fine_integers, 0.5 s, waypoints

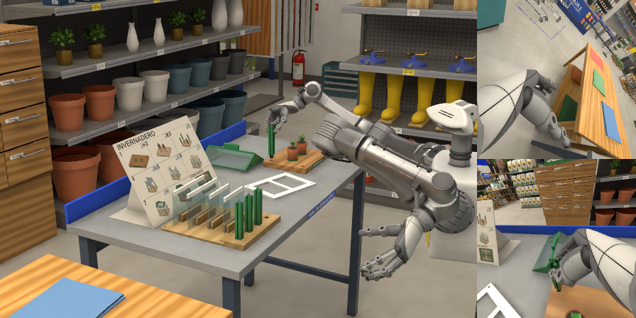R 760 -432 154, 17 63 -76, 96 -28 -1, 4, tips 16 37 133, 17 65 134, 7 49 68, -11 46 60. L 283 544 157, 93 3 -36, 19 -88 43, 104, tips 9 10 133, 25 -112 135, 6 -113 135, -11 -113 131. Base. Camera 170 1956 865, 28 -91 -32, -96 -29 -1
76021,-43193,15432,-20845,-15618,-7643,419,1633,3656,13327,1696,6535,13430,720,4855,6763,-1085,4641,6020,28272,54438,15736,23248,5973,16103,10370,877,990,13310,2492,-11246,13485,648,-11254,13532,-1139,-11318,13131,0,0,0

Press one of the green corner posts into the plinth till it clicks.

75758,-43048,14982,-20759,-15627,-7646,0,1833,7056,11727,2361,3203,11747,713,4827,6826,-1081,4561,6083,28265,54494,15706,23238,5972,16108,10370,878,987,13311,2493,-11249,13484,648,-11251,13532,-1139,-11318,13131,5,-7,-3
